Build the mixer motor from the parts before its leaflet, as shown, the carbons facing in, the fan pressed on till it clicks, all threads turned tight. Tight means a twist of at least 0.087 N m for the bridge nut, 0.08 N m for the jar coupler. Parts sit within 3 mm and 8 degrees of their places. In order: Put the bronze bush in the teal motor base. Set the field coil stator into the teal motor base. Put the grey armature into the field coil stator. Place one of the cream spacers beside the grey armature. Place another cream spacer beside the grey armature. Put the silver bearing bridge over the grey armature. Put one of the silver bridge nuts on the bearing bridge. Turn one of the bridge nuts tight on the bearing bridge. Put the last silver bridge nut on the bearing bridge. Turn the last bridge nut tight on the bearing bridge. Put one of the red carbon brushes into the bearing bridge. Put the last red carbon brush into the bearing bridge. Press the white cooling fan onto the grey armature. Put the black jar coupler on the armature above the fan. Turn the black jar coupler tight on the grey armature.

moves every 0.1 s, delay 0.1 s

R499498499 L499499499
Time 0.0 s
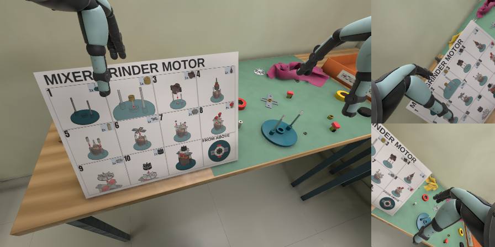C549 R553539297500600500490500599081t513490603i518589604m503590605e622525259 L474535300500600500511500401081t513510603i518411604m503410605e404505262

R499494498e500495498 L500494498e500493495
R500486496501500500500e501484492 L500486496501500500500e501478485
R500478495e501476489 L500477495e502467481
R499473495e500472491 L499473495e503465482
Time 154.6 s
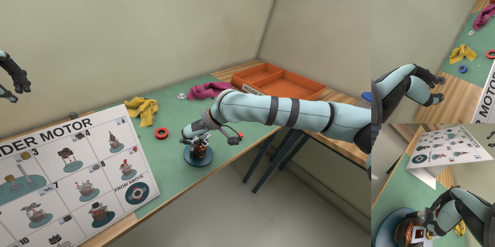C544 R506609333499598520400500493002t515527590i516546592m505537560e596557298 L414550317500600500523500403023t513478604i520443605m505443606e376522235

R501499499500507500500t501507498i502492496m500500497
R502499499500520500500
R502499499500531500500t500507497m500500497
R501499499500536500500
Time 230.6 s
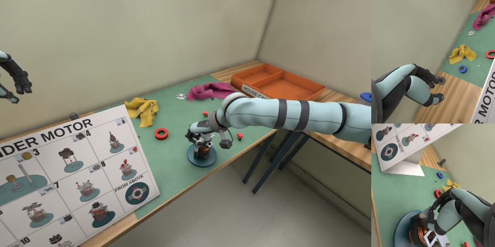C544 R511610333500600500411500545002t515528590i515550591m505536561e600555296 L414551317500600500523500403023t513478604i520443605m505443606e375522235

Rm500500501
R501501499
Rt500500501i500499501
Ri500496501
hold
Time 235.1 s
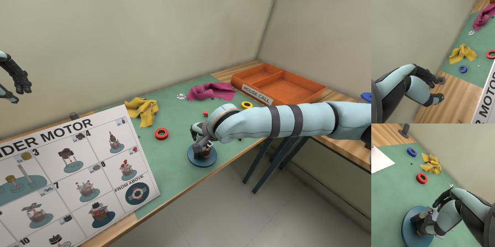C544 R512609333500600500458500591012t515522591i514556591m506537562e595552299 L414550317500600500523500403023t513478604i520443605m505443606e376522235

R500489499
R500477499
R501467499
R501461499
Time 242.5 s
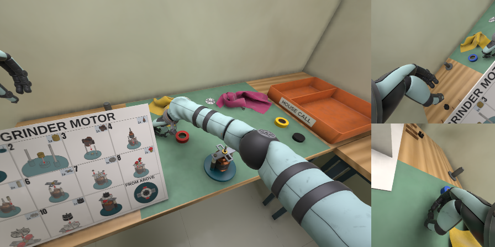C544 R474633363499600500407500537001t514528590i515547591m506537562e545577303 L414550317500600500523500403023t513478604i520443605m505443606e376522235

Rt501508496
Rt501509496i501492496m500500497
Rm500500497
hold
Rm500500497
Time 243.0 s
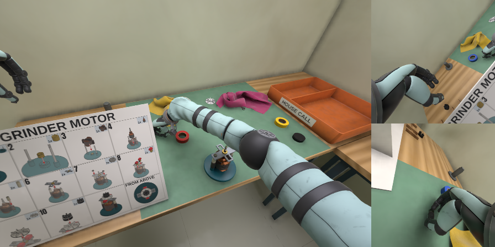C544 R474633363499600500407499537001t515529590i515547590m506537558e545577303 L414550317500600500523500403023t513478604i520443605m505443606e376522235

R502498499
R502494498
R502488498m500500498
R502483498
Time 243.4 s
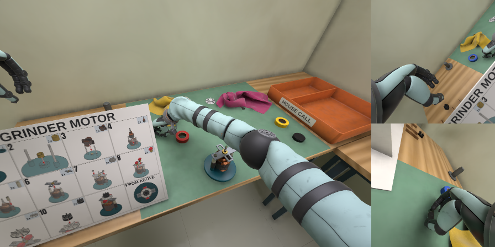C544 R474632363500600500407500537001t515529590i515547591m506537555e546577303 L414550317500600500523500403023t513478604i520443605m505443606e376522235

R506478496
R514474492500499500500i502491496m500501498e523487506
R524475487499498500500
R534481483498498500500
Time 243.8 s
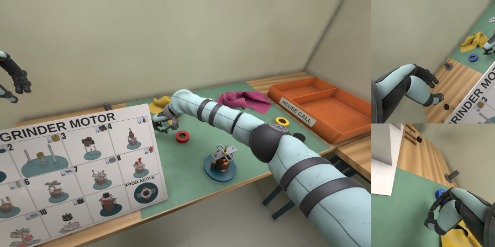C544 R477624361500600500407500536001t515529590i515547591m506537553e553573305 L414550317500600500523500403023t513478604i520443605m505443606e376522234

R539485480498498500500
R539485480498498500500
R539486480497498500500t501510496i500490494
R539486480497497499500
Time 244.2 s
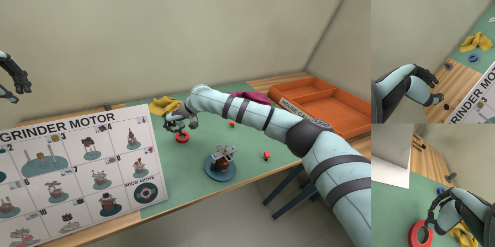C544 R492617354500600499406500534001t515529590i517547592m506538552e573569305 L414550317500600500523500403023t513478604i520443605m505443606e376522234

R539486480497497499500
R539485480497498500500
R539486480497498500500t503511494
R539486480497497500500
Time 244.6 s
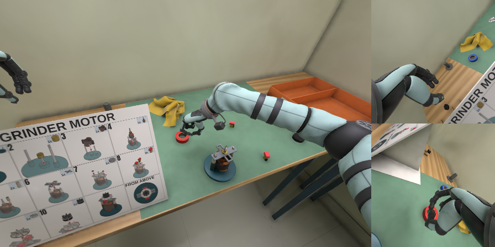C544 R511610344501600496405502530000t513529591i521545591m506538552e595565298 L414550317500600500523500403023t513478604i520443605m505443606e376522235

R539486480e531487482
R538485480497498500500
R538485480497497499500t505511494i497491494
R537486481
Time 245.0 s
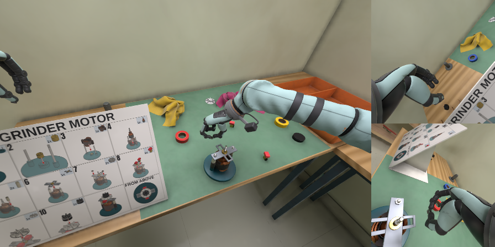C544 R526605337501600493404502527000t513529591i521545591m506538552e606560291 L414550317500600500523500403023t513478604i520443605m505443606e375522235

R532488484498498500500
R523491488i501491495
R514494493498499500500t499507497i501494498
R506497497
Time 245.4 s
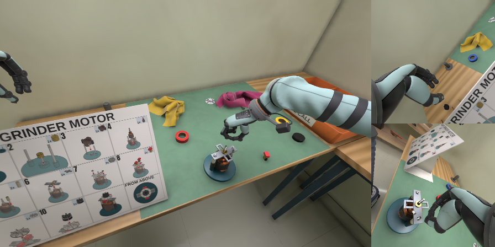C544 R539600330501600492403503525000t517533589i516542589m506538552e616556282 L414550317500600500523500403023t513478604i520443605m505443606e375522235

Rt499508496i501494497
Rt500509496i501493496
Ri501492496
hold
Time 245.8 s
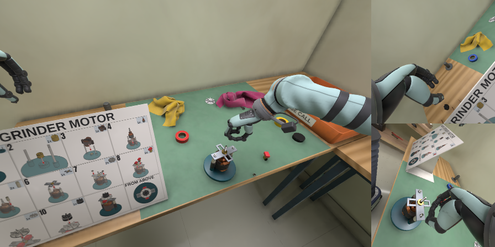C544 R541600329501600490403504524000t515534590i517542590m506538552e617555281 L414550317500600500523500403023t513478604i520443605m505443606e375522235

Rt501508496i501493496
R502499498500499500500t501506497i501496497
R505499496501496500500t500499499i500504499m500499503
R510499494502492500500t499491501i499513501m500499507
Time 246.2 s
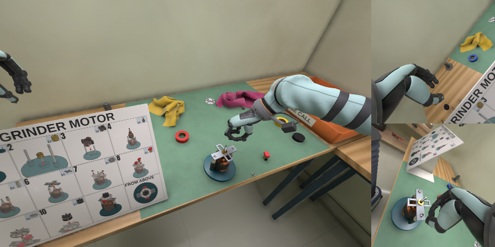C544 R541600329502600491403504523000t515534590i518542591m506538552e617555280 L414550317500600500523500403023t513478604i520443605m505443606e375522235

R514501492502489501500t499487501i498516501m499500507
R517504490502487501500i498512501m499501506
R518507489502485500500i498505500m500500504
R519512489502485501500t500498500m500499503
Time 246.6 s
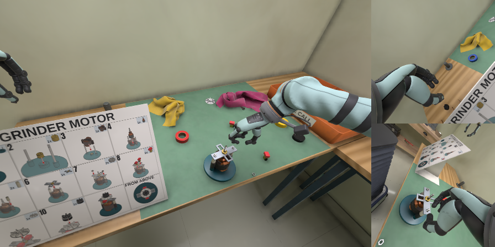C544 R547601326502600494400502508011t514523591i516556592m505537560e620556277 L414550317500600500523500403023t513478604i520443605m505443606e375522235

R519520489502485501500
R519527489502485501500t500501500
R517531489502486501500
R514528491502488500500
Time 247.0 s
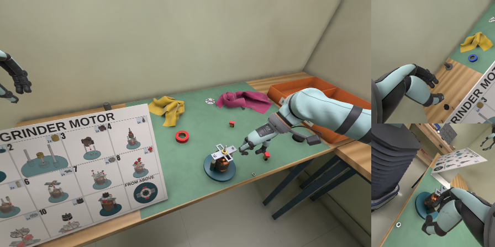C544 R555610322501600498401500484013t514521591i514557591m505536562e623560273 L414550317500600500523500403023t513478604i520443605m505443606e375522235

R510520493501492500500
R506512495501495500500
R503504498
hold
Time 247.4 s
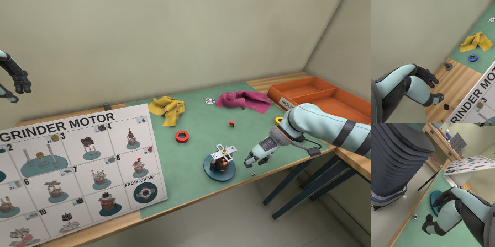C544 R560620319500600500404500471012t514522591i514557591m505536562e624564271 L414550317500600500523500403023t513478604i520443605m505443606e375522235

hold
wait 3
R499498499
hold
hold
